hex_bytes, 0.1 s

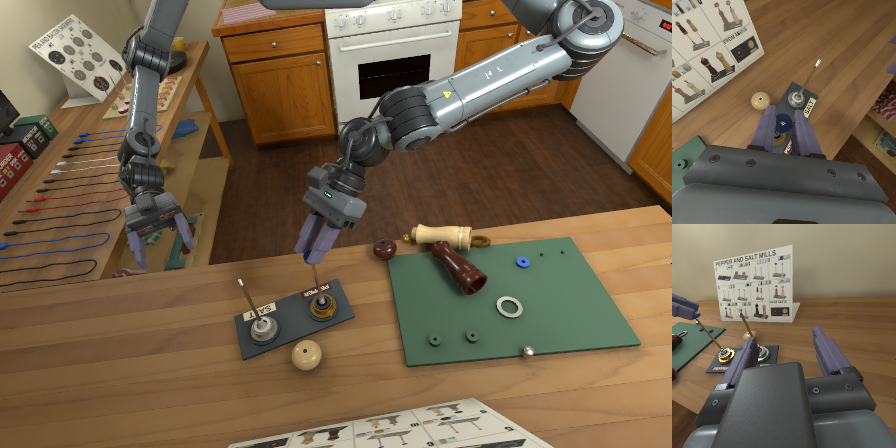R -382 499 450, 45 18 -87, -89 0 -46, 78. L -100 488 413, -53 70 -48, -67 0 74, 26. Base. Camera 686, -8 71 70, 99 11 0

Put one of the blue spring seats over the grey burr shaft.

8008008008008008002B97A380085D800800800FFF800800800
